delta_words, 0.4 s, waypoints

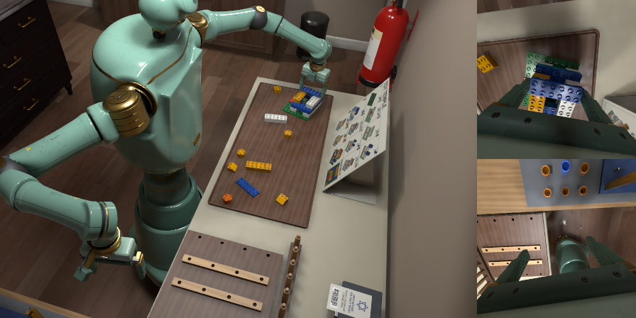R -273 865 457, 0 100 0, -99 0 11, 110. L 352 1008 1414, -1 100 1, 82 1 -58, 95. Base. Camera 1091, 2 72 70, 100 -2 0

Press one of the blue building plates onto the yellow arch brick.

R right 0 L down 7 close 10 B500500500
